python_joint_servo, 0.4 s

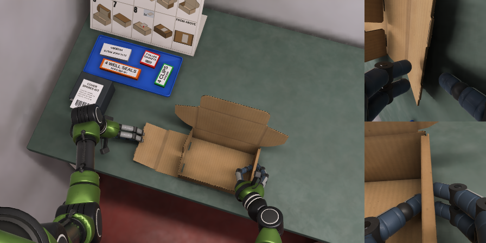R joints -3 -11 80 73 -41 23, 527 -130 898, 81 3 -59, 4 -100 0, 4, tips 0 -7 143, 12 14 146, -12 14 145. L joints 24 10 67 11 -74 -106, 515 275 890, 20 -73 -65, -5 66 -75, 30, tips 0 24 145, 12 -23 146, -12 -24 146. Torso joints 823. Base. Camera 140 -11 2218, 34 11 -94, 30 -95 0
right.servo_j([-0.051, -0.195, 1.392, 1.274, -0.722, 0.394])
right.gripper.move(0.004)
right.move_thumb(0.000, -0.007, 0.143)
right.move_index(0.012, 0.014, 0.146)
right.move_middle(-0.012, 0.014, 0.145)
left.servo_j([0.410, 0.175, 1.170, 0.185, -1.287, -1.851])
left.gripper.move(0.030)
left.move_thumb(0.000, 0.024, 0.145)
left.move_index(0.012, -0.023, 0.146)
left.move_middle(-0.012, -0.024, 0.146)
torso.move(0.823)
base.move(0.000, 0.000, 0.000)

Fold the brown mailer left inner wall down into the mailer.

right.servo_j([-0.052, -0.192, 1.383, 1.280, -0.721, 0.388])
right.gripper.move(0.000)
right.move_thumb(0.000, 0.009, 0.134)
right.move_index(0.012, -0.001, 0.140)
right.move_middle(-0.012, 0.000, 0.139)
left.servo_j([0.344, 0.155, 1.164, 0.182, -1.247, -1.789])
left.gripper.move(0.012)
left.move_thumb(0.000, 0.012, 0.143)
left.move_index(0.012, -0.012, 0.145)
left.move_middle(-0.012, -0.013, 0.144)
base.move(0.000, 0.000, 0.001)
